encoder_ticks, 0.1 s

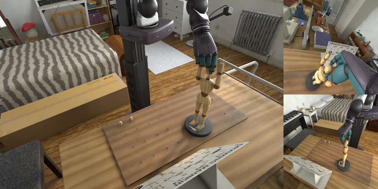R joints 15 29 -10 104 -18 11 47, 565 -224 365, 13 12 -98, 64 -76 -1, 16, tips 15 24 124, 15 65 125, 7 45 63, -10 43 56, -22 42 51. Torso joints 880. Base. Camera 763 -793 721, -55 53 -64, 74 67 -8
2224,2377,1931,3226,1840,2179,2586,16,15,24,124,15,65,125,7,45,63,-10,43,56,-22,42,51,880,0,0,2048

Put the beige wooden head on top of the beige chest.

2218,2380,1925,3227,1841,2173,2588,0,16,37,121,17,54,122,7,45,63,-11,44,55,-22,42,51,880,0,0,2048
